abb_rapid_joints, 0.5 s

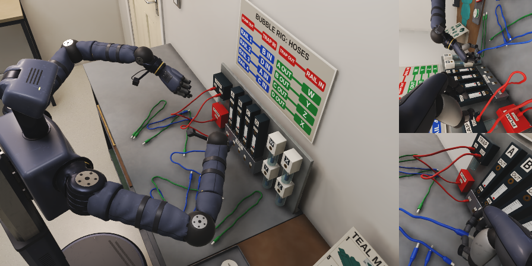R joints 75 61 -74 102 82 -57 16, 566 -232 129, -7 13 -99, 89 46 0, 0, tips 18 35 106, 19 55 107, 6 45 63, -10 43 56, -22 42 51. L joints 101 32 -90 93 101 -38 -63, 621 -12 277, 70 -20 -68, 28 96 0, 12, tips 15 -28 124, 15 -66 125, 6 -44 74, -10 -40 66, -22 -39 59. Torso joints 677. Base. Camera -78 -871 1157, 47 53 -71, 75 -66 0
T_ROB_R: MoveAbsJ [75.4,60.7,-74.0,102.1,82.4,-56.9,16.4], vmax, fine, tool0;
T_ROB_R: g_MoveTo 0.0;
T_ROB_R: Set_thumb [18.0,35.3,105.8];
T_ROB_R: Set_index [18.9,55.2,107.4];
T_ROB_R: Set_middle [6.4,44.6,62.5];
T_ROB_R: Set_ring [-10.5,42.8,56.4];
T_ROB_R: Set_little [-21.7,41.8,51.3];
T_ROB_L: MoveAbsJ [100.6,32.3,-90.0,92.6,100.9,-38.3,-62.6], vmax, fine, tool0;
T_ROB_L: g_MoveTo 12.3;
T_ROB_L: Set_thumb [15.2,-27.6,124.4];
T_ROB_L: Set_index [15.3,-65.8,125.3];
T_ROB_L: Set_middle [6.4,-43.9,74.1];
T_ROB_L: Set_ring [-9.7,-40.4,65.7];
T_ROB_L: Set_little [-21.6,-39.0,59.4];
Set_torso [676.5];
Set_base [0.0,0.0,0.0];

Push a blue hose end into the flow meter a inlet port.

T_ROB_R: MoveAbsJ [75.7,57.4,-72.2,108.5,91.7,-60.8,3.3], vmax, fine, tool0;
T_ROB_R: g_MoveTo 0.4;
T_ROB_R: Set_thumb [19.8,50.0,97.7];
T_ROB_R: Set_index [21.5,42.2,98.9];
T_ROB_R: Set_middle [6.4,44.6,62.4];
T_ROB_R: Set_ring [-10.7,43.0,56.2];
T_ROB_R: Set_little [-21.9,41.7,51.6];
T_ROB_L: MoveAbsJ [102.7,36.9,-95.1,107.3,88.3,-33.3,-46.2], vmax, fine, tool0;
T_ROB_L: g_MoveTo 13.0;
T_ROB_L: Set_thumb [14.4,-26.9,124.4];
T_ROB_L: Set_index [14.7,-66.2,124.9];
T_ROB_L: Set_middle [6.4,-43.9,74.2];
T_ROB_L: Set_ring [-9.7,-40.7,65.1];
T_ROB_L: Set_little [-21.2,-39.6,59.1];
Set_base [0.1,0.0,0.0];
